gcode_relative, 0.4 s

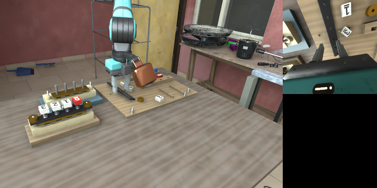R 508 -461 45, -6 2 -100, 26 96 0, 41. Camera 1017 -971 402, -55 69 -47, 77 64 5

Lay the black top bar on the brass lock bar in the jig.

G91 G1 X-26.5 Y19.7 Z4.6 A-0.9 B-2.2 C1.2 S41.0
